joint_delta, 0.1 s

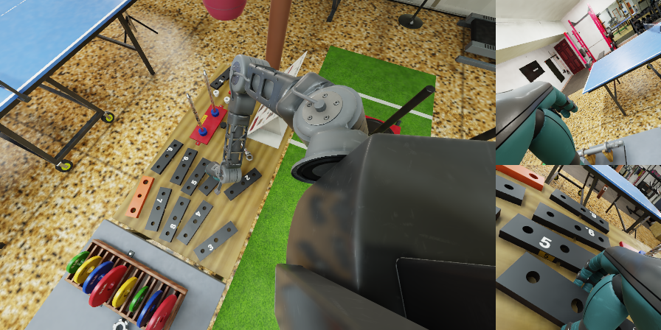R joints 54 55 -123 104 1 -65 137, 349 -331 16, 0 1 -100, 83 -56 -1, 49, tips 15 15 124, 24 79 125, 6 79 125, -10 41 58. L joints -10 77 19 137 45 -61 48, 499 341 505, 39 -1 -92, -92 0 -39, 96, tips 15 12 123, 21 -106 124, 4 -106 125, -13 -107 122. Torso joints 509. Base. Head -85 68. Camera 165 -57 888, 3 -37 -93, -100 -9 0

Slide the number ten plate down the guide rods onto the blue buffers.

R533548503568509482465485t504544486i498476495m499478493r500501498 L503504495499498503505500 B500500500
